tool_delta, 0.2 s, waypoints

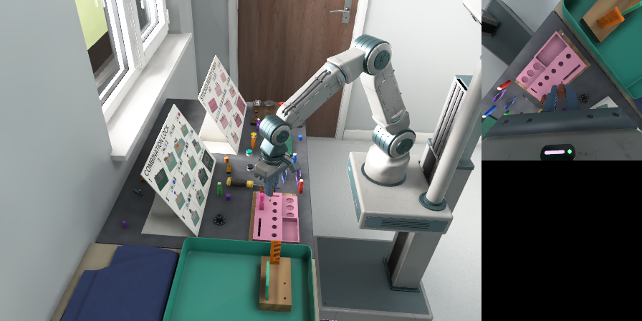R 93 828 915, -1 100 0, -70 -1 -71, 16. Base. Camera 1005, 0 61 79, 100 0 0

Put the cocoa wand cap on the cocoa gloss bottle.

R466475505500500458484 B500500500
